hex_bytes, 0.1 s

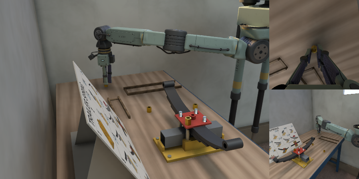R -162 469 1250, -1 100 0, 19 0 98, 17. Base. Camera 515, -1 39 92, 100 3 0

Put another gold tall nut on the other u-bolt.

7C27BA70A80080377DEE6800800800
